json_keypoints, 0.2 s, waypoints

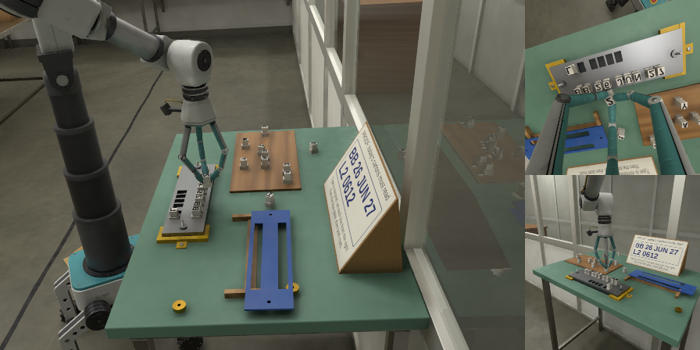R 270 -511 85, -1 -3 -100, 94 35 -2, 12, tips 0 -15 199, 6 4 196, -13 7 199. Base. Camera 9 -1524 680, 33 80 -50, 91 -40 -5
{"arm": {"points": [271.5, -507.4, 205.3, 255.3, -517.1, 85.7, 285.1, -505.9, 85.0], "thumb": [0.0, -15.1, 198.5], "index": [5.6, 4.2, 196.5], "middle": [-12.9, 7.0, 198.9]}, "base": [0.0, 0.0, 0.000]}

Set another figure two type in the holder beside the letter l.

{"arm": {"points": [207.1, -523.4, 204.4, 194.6, -528.1, 84.7, 214.5, -525.7, 84.3], "thumb": [0.0, -4.1, 195.5], "index": [3.1, 3.3, 195.4], "middle": [0.1, -6.9, 192.9]}, "base": [0.1, 0.1, 0.000]}
